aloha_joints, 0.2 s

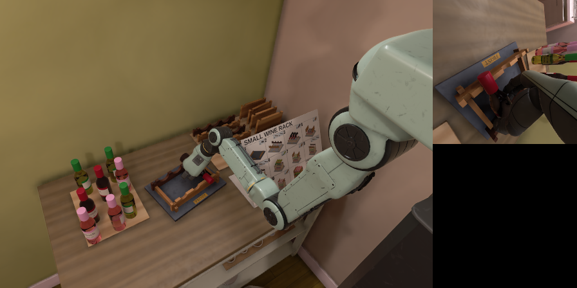R joints -8 10 89 21 -78 -119, 615 119 72, 61 -16 -78, -30 86 -41, 56, tips 20 19 149, 31 93 150, 9 95 150, -13 49 72. Torso joints 833. Base. Camera -141 429 1012, 63 -34 -70, -42 -91 6
[-0.132, 0.174, 1.557, 0.361, -1.357, -2.074, 0.49, 0.020, 0.019, 0.149, 0.031, 0.093, 0.150, 0.009, 0.095, 0.150, -0.013, 0.049, 0.072, 0.833, 0.000, 0.000, 0.000]

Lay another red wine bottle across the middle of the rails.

[-0.135, 0.166, 1.578, 0.358, -1.368, -2.067, 0.47, 0.020, 0.019, 0.149, 0.031, 0.093, 0.150, 0.009, 0.093, 0.150, -0.013, 0.048, 0.078, 0.833, 0.000, 0.000, 0.000]
